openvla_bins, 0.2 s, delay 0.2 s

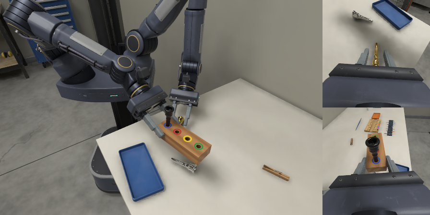R 19 56 562, 62 76 -19, -71 43 -55, 56. L 67 52 758, -24 95 -18, -94 -18 30, 44. Camera 544, -5 -78 -62

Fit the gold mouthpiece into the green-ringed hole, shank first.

128 128 128 128 128 128 104 128 129 128 128 128 129 0
